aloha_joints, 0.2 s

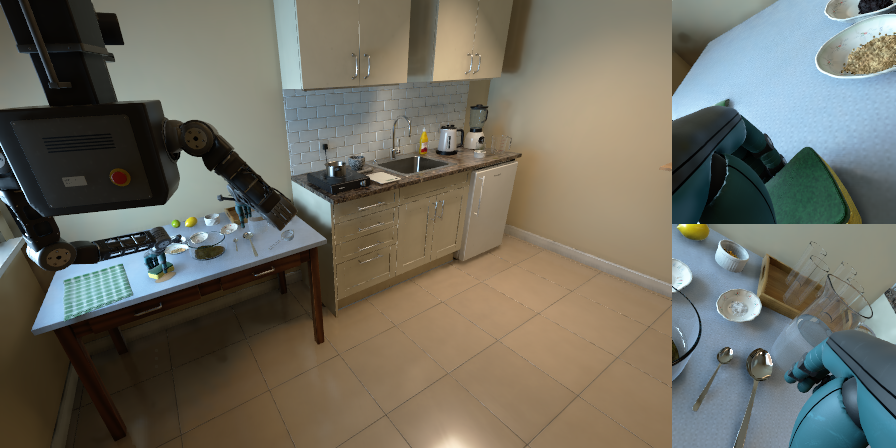R joints -9 40 -15 118 15 -63 32, 450 -280 192, 0 0 -100, 100 0 0, 96, tips 15 -12 123, 21 106 124, 4 106 125, -13 107 122. L joints 2 9 -44 82 -30 -80 97, 408 121 19, 0 1 -100, -68 -73 -1, 42, tips 16 -14 125, 21 -72 126, 4 -71 126, -13 -67 122. Torso joints 529. Base. Camera -971 -452 787, 89 -17 -42, -21 -98 -4
[0.035, 0.153, -0.767, 1.430, -0.527, -1.394, 1.697, 0.44, 0.016, -0.014, 0.125, 0.021, -0.072, 0.126, 0.004, -0.071, 0.126, -0.013, -0.067, 0.122, -0.161, 0.690, -0.265, 2.060, 0.270, -1.092, 0.567, 1.00, 0.015, -0.012, 0.123, 0.021, 0.106, 0.124, 0.004, 0.106, 0.125, -0.013, 0.107, 0.122, 0.529, 0.000, 0.000, 0.000]

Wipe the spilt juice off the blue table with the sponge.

[0.008, 0.121, -0.795, 1.426, -0.564, -1.413, 1.727, 0.28, 0.015, -0.021, 0.124, 0.021, -0.069, 0.126, 0.004, -0.069, 0.126, -0.012, -0.065, 0.121, -0.164, 0.692, -0.263, 2.062, 0.271, -1.092, 0.567, 1.00, 0.015, -0.012, 0.123, 0.021, 0.106, 0.124, 0.004, 0.106, 0.125, -0.013, 0.107, 0.122, 0.529, 0.000, 0.000, 0.000]
